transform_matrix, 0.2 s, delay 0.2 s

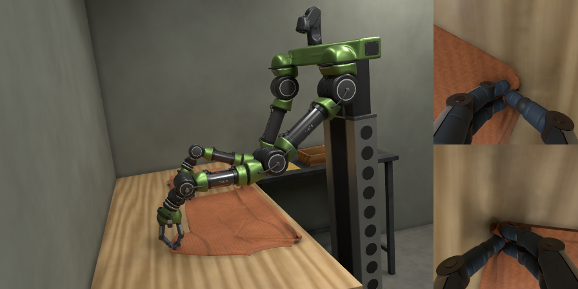R 619 -310 18, 0 0 -100, -99 -10 0, 0, tips 0 -9 146, 12 3 147, -12 3 146. L 792 182 19, 0 1 -100, 97 -25 0, 0, tips 0 8 145, 12 -4 147, -12 -5 147. Base. Camera 958 1497 646, -27 -94 -20, -95 30 -12
right matrix: 0.104 -0.995 0.002 0.619 -0.995 -0.104 0.001 -0.310 -0.001 -0.002 -1.000 0.018; gripper: 0.000; thumb: 0.000 -0.009 0.146; index: 0.012 0.003 0.147; middle: -0.012 0.003 0.146
left matrix: 0.246 0.969 0.003 0.792 0.969 -0.246 0.007 0.182 0.007 0.001 -1.000 0.019; gripper: 0.000; thumb: 0.000 0.008 0.145; index: 0.012 -0.004 0.147; middle: -0.012 -0.005 0.147
base: 0.000 0.000 0.000

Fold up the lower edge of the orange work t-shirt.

right matrix: 0.104 -0.993 0.048 0.617 -0.995 -0.104 -0.003 -0.310 0.008 -0.048 -0.999 0.028; thumb: 0.000 0.026 0.122; index: 0.012 -0.023 0.130; middle: -0.012 -0.022 0.130
left matrix: 0.246 0.968 0.042 0.787 0.969 -0.246 0.003 0.182 0.013 0.040 -0.999 0.045; thumb: 0.000 -0.026 0.122; index: 0.012 0.022 0.130; middle: -0.012 0.023 0.130
